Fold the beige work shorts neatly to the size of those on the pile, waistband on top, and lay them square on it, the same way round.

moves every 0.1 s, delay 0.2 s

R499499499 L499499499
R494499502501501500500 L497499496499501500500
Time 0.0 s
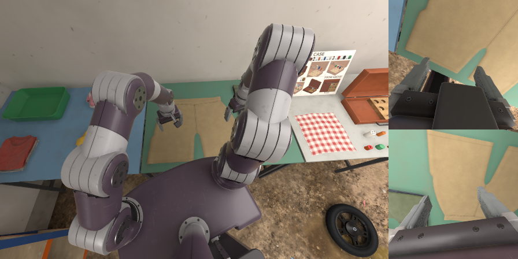C563 R551660350500600499409499459094e542544312 L470673344500600501591499541094e460561301

R486499508502502500500 L494498491497502499500
R479499513502503500500 L491498487495503498500
R475500516502503501500 L489498486494503498500
R472500519503504501500 L488497484493503499500
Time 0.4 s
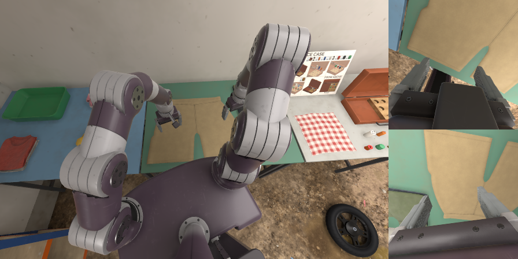C563 R544660355500600501407500462094e539544314 L467673340502600495593500538094e458560301

R469500521503504501500 L487497482493504499500
R467500522503504501500 L486497480492505498500
R465499524504505501500 L485496480491505498500
R463499525504505502500 L484496480491505498500
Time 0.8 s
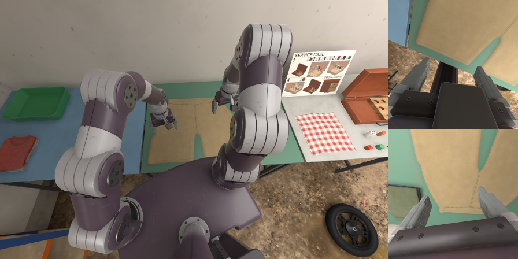C563 R531661365499600505405501468094e533547319 L462671333504599483595501531094e455559300

R462500525504505502500 L484496479491505498500
R462500526504505502500 L484496478491505498500
R462500526504506502500 L483496478491505498500
R462500525504506501500 L483497479491505498500
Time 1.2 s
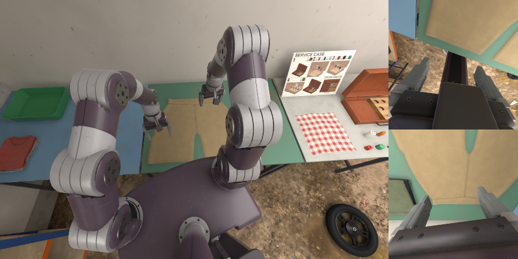C563 R517661375498599510403501475094e525550324 L456670325505596472597502525094e450559300

R463499525504505501500 L484497479491505498500
R465499524504505501500 L485496480491505498500
R467499522504504501500 L485496481492505499500
R469499521504504502500 L486496482492504499500
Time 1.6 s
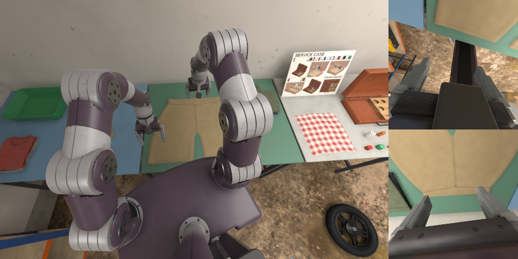C563 R501662386499599515401501483094e516556329 L449669316506591458599501517094e446559301

R472500519503504501500 L488496484493504499500
R475500517503504501500 L491497488495503499500
R479500515503503501500 L494499491497501499500
R486499510 L497500494498501500500
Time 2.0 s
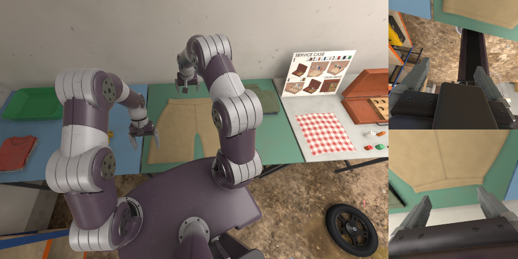C563 R488662394499598519401501490094e510562333 L444668309505586449599500511094e443559302

hold
R500498499
hold
R500499499
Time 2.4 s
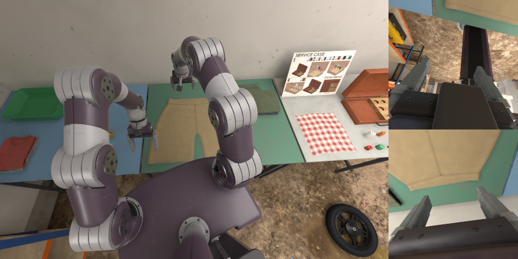C563 R484662397498598521400500491094e508563334 L443668308505585448599500510094e443559303

hold
hold
R500498498
R500498498 L500498498
hold
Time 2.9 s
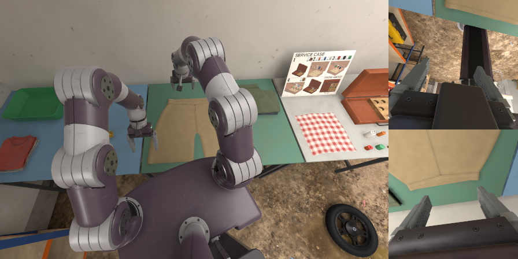C563 R484662397498598521400500491094e508563333 L443668308505585448599500510094e443559303

hold
hold
R500501499 L500501499
R500506499e500508501 L500506499e500508501
R500512499e500515500 L500513499e500515500
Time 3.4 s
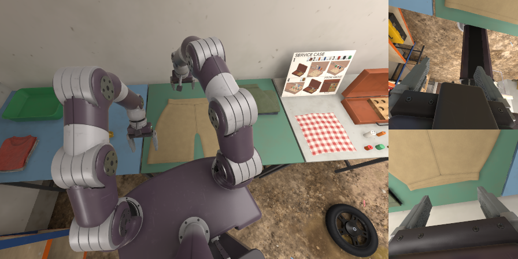C563 R484662397498598521400500491094e508564334 L443668308505585448599500510094e443559303

R500518499e500520500 L500519499e500520500
R500523499e499523501 L500523499e500524502
R500524499e499524502 L500524499e499524503
R500521499e499522501 L500521499e500522502
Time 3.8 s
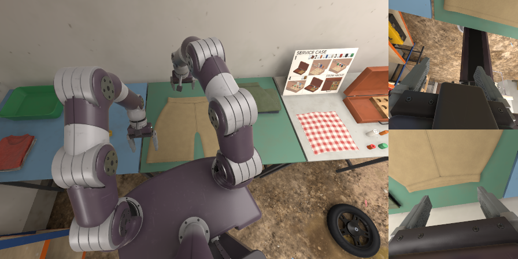C563 R484663397498598521400500491094e507565334 L443668308505585448599500510094e443561303

R500519499e500520501 L500519499e500520500
R500518498e500520500 L500519498e500520500
R500518498e500520500 L500519498e500520500
R500518499e500521500 L500519499e500520500
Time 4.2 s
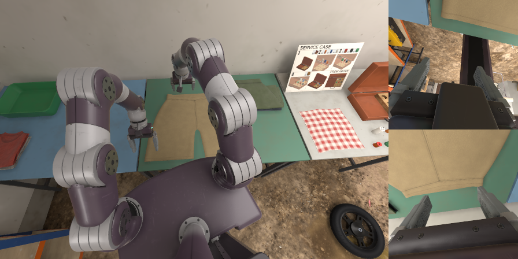C563 R484664397498598521400500491094e507565334 L443669308505585448599500510094e443561303

R500519499e500521501 L500519500e500521500
R500519499e500521500 L500519499e500521500
R500520499e500522500 L500520499e499521500
R500519499e500522500 L500520498e499521500
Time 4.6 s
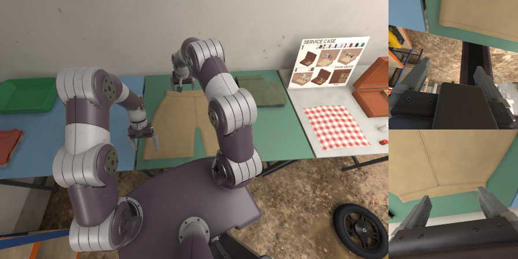C563 R484664397498598521400500491094e507564334 L443669308505585448599500510094e443560303

R500516499e500520499 L500517499e500519499
R500510499e500514499 L500510499e500514498
Re500507500
L500500499
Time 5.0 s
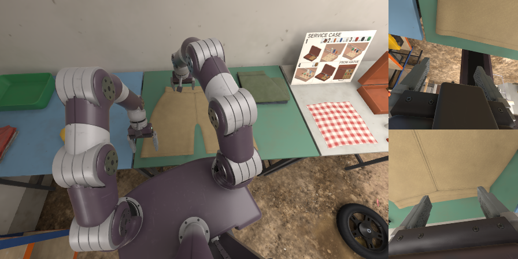C563 R484662397498598521400500491094e508563334 L443668308505585448599500510094e443559302

hold
hold
hold
R495502503501500500496 L498502499503500500496
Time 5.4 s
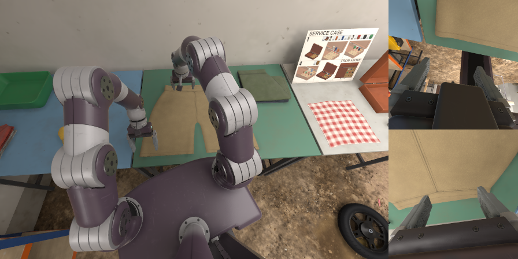C563 R484662397498598521400500491094e508563334 L443668308505585448599500510094e443559303

R490505507502500500491 L496505499505500500491
R486507510503500500500 L495507500507500501500
R484508512503501501495 L495507501509500501495
R483509513504500501500 L495507501510500500500
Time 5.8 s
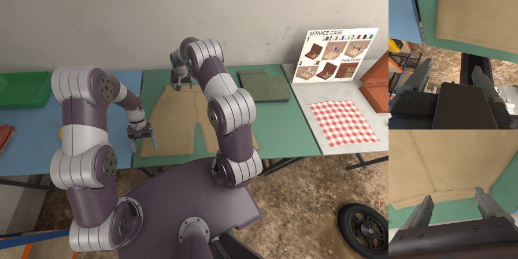C563 R480664400498597523400500491085e505567335 L442670308504588454599500510085e442558302

R481509515504500500495 L494509501510501501495
R480510516504500500500 L494509500510501501500
R480511517505500501496 L494509501511500501496
R479511516505500501500 L493509501511500501500
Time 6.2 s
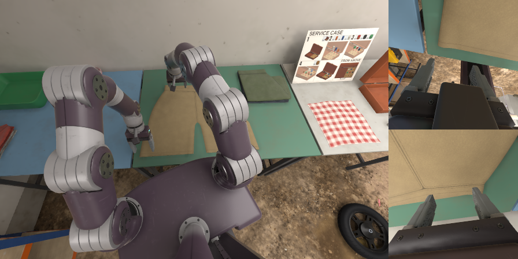C563 R473668406498596527400501491075e500576339 L440673309503594465600500509075e441556299

R479510516505500501495 L493509501511500501495
R480510516504500501500 L494509501511500501500
R481510516504500501495 L494508501511501501495
R482509514504500500500 L494507501510501500500
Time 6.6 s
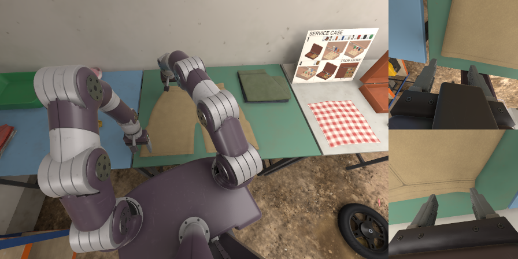C563 R464674414497594533400500492066e495587342 L437678310502598482600500510066e439555298

R484508513504500500495 L495506501509500500495
R486507511504500501500 L496506500507500501500
R489505509503500501500 L497504501506500501500
R494502505
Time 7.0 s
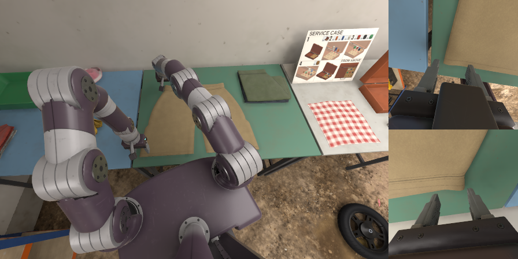C563 R456678420497593538400500492056e492601343 L434681311500600497600500509056e437555297

hold
hold
L500500499
hold
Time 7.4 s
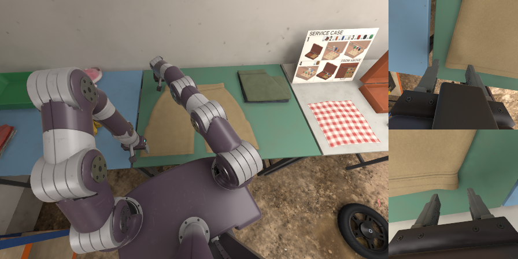C563 R454679422497592539400500492056e491605343 L433682311500600500600500509056e436556297

hold
R501499498
R502498498 L501500499
hold
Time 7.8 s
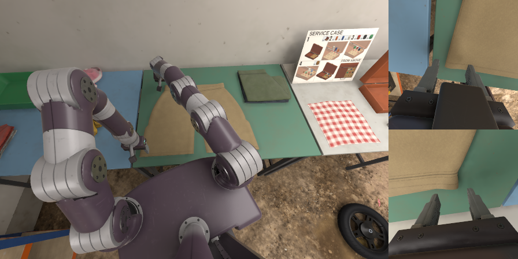C563 R454679422497592539400500492056e491605343 L433682311500600500600500509056e436556297

hold
hold
R501502498 L500501499
R501505498 L500503500
R501507498 L500505500
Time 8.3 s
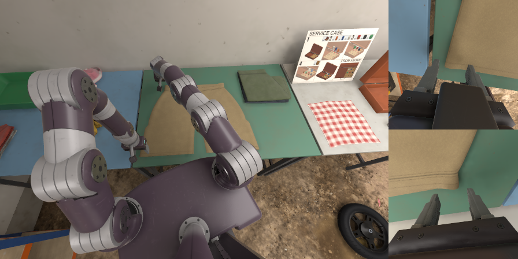C563 R454679422497592539400500492056e491605343 L433682311500600500600500509056e436556298

R501507499 L501506499
R500508499 L501506499
R500508499 L500506499
R501508498 L500507499
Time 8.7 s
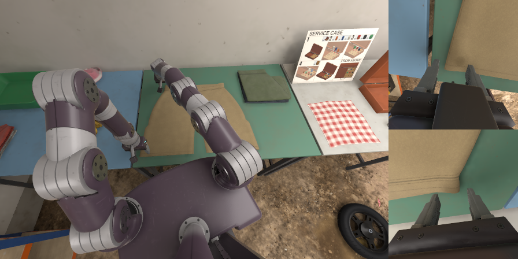C563 R454683422497592539400500492056e491609343 L433685311500600500600500509056e436559299

R501507499 L500506499
R501507499 L500505499
R501505498 L500504500
R500502498
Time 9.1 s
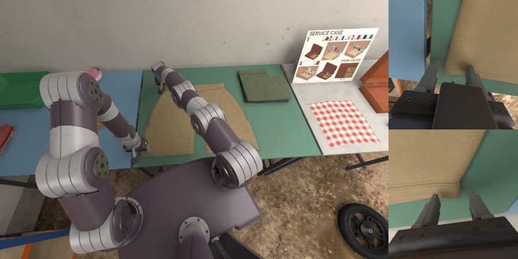C563 R454687422497592539400500492056e491614343 L433688311500600500600500509056e435562301

hold
hold
hold
hold
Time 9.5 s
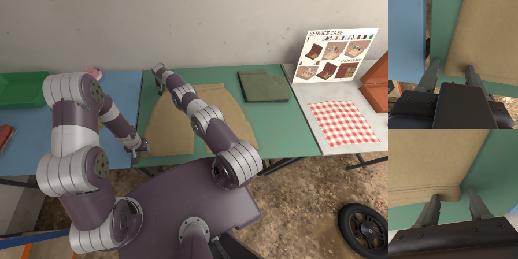C563 R454688422497592539400500492056e491615343 L433689311500600500600500509056e435562301

hold
L500499499
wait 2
R501501498 L500501499
R501503498 L500502500
R500503498e500502499 L501502500
R500503498 L501502499
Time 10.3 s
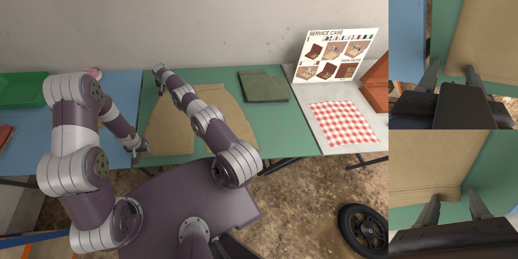C563 R454689422497592539400500492056e491616343 L433689311500600500600500509056e435563301

L500502499
hold
hold
R502501498500500500493 L502502499499500500493
